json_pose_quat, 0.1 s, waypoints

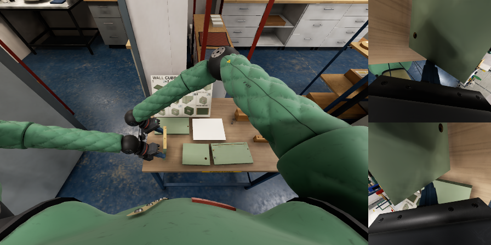R 593 136 108, 8 -64 -77, -6 77 -64, 0. L 434 122 107, 4 -64 -77, 7 -77 64, 0. Base. Head 0 54. Camera 137 8 856, 57 0 -82, 0 -100 0
{"right": {"position": [0.593, 0.136, 0.108], "rotation": [0.025, -0.043, 0.939, -0.340], "gripper": 0.000}, "left": {"position": [0.434, 0.122, 0.107], "rotation": [0.340, 0.939, 0.037, 0.006], "gripper": 0.000}, "base": [0.000, 0.000, 0.000], "head": [0.000, 0.950]}

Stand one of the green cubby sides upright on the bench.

{"right": {"position": [0.588, 0.137, 0.104], "rotation": [0.017, -0.040, 0.919, -0.392]}, "left": {"position": [0.441, 0.125, 0.105], "rotation": [0.394, 0.918, 0.042, 0.018]}, "base": [0.000, 0.001, 0.001], "head": [-0.003, 0.947]}
